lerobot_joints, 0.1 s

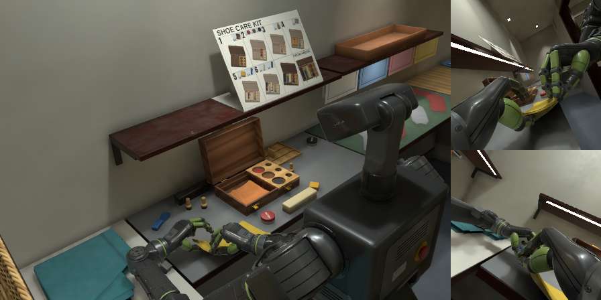R joints 38 10 -84 110 -39 -71 84, 430 140 78, 63 37 -68, 68 15 72, 0, tips 14 37 125, 25 45 124, 7 49 126, -10 43 56, -22 42 51. L joints 38 26 -26 58 125 -85 -77, 502 117 61, -15 -79 -59, -19 61 -77, 35, tips 15 -22 124, 24 -72 125, 6 -72 125, -10 -40 66, -22 -39 60. Torso joints 375. Base. Camera -331 658 913, 69 -54 -48, -64 -77 -6
{"right_j1.pos": 38.4, "right_j2.pos": 9.6, "right_j3.pos": -83.8, "right_j4.pos": 110.5, "right_j5.pos": -38.6, "right_j6.pos": -71.4, "right_j7.pos": 83.8, "right_grip.pos": 0, "right_thumb_x.pos": 14.5, "right_thumb_y.pos": 36.9, "right_thumb_z.pos": 124.9, "right_index_x.pos": 24.6, "right_index_y.pos": 45.5, "right_index_z.pos": 124.1, "right_middle_x.pos": 7.0, "right_middle_y.pos": 49.1, "right_middle_z.pos": 125.9, "right_ring_x.pos": -9.9, "right_ring_y.pos": 43.3, "right_ring_z.pos": 56.2, "right_little_x.pos": -21.6, "right_little_y.pos": 41.8, "right_little_z.pos": 51.2, "left_j1.pos": 38.1, "left_j2.pos": 26.2, "left_j3.pos": -25.6, "left_j4.pos": 58.4, "left_j5.pos": 124.8, "left_j6.pos": -84.8, "left_j7.pos": -77.5, "left_grip.pos": 37, "left_thumb_x.pos": 15.2, "left_thumb_y.pos": -21.6, "left_thumb_z.pos": 124.2, "left_index_x.pos": 23.7, "left_index_y.pos": -71.6, "left_index_z.pos": 125.4, "left_middle_x.pos": 6.1, "left_middle_y.pos": -71.9, "left_middle_z.pos": 125.4, "left_ring_x.pos": -9.8, "left_ring_y.pos": -40.4, "left_ring_z.pos": 66.4, "left_little_x.pos": -21.5, "left_little_y.pos": -39.2, "left_little_z.pos": 59.9, "t1.pos": 375.4, "forward.pos": 0.0, "left.pos": 0.0, "turn_left.pos": 0.0}

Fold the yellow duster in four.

{"right_j1.pos": 38.4, "right_j2.pos": 9.6, "right_j3.pos": -83.7, "right_j4.pos": 110.5, "right_j5.pos": -38.6, "right_j6.pos": -71.4, "right_j7.pos": 83.8, "right_grip.pos": 0, "right_thumb_x.pos": 17.2, "right_thumb_y.pos": 58.2, "right_thumb_z.pos": 117.0, "right_index_x.pos": 21.0, "right_index_y.pos": 37.8, "right_index_z.pos": 120.5, "right_middle_x.pos": 5.2, "right_middle_y.pos": 39.2, "right_middle_z.pos": 120.1, "right_ring_x.pos": -10.0, "right_ring_y.pos": 43.5, "right_ring_z.pos": 56.0, "right_little_x.pos": -21.8, "right_little_y.pos": 41.7, "right_little_z.pos": 51.6, "left_j1.pos": 38.2, "left_j2.pos": 26.1, "left_j3.pos": -25.6, "left_j4.pos": 58.0, "left_j5.pos": 124.7, "left_j6.pos": -85.0, "left_j7.pos": -77.8, "left_grip.pos": 29, "left_thumb_x.pos": 15.2, "left_thumb_y.pos": -24.6, "left_thumb_z.pos": 124.2, "left_index_x.pos": 23.7, "left_index_y.pos": -66.5, "left_index_z.pos": 125.4, "left_middle_x.pos": 6.1, "left_middle_y.pos": -66.8, "left_middle_z.pos": 125.4, "left_ring_x.pos": -9.9, "left_ring_y.pos": -40.4, "left_ring_z.pos": 66.5, "left_little_x.pos": -20.5, "left_little_y.pos": -39.2, "left_little_z.pos": 59.2, "t1.pos": 375.4, "forward.pos": 0.0, "left.pos": 0.1, "turn_left.pos": 0.0}
